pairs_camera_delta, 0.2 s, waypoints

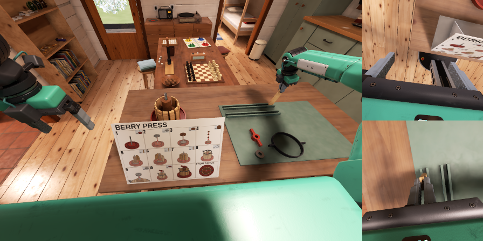R 614 -189 738, 34 56 76, 7 79 -61, 7. L -320 18 341, 0 62 79, 100 -7 5, 110. Base. Camera 616, 0 -61 -79

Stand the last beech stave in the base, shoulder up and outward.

R: position x=-8 y=-28 z=-37 rotation rx=-0.1 ry=-1.2 rz=-1.6 grip=-7 | L: position x=+0 y=+0 z=+0
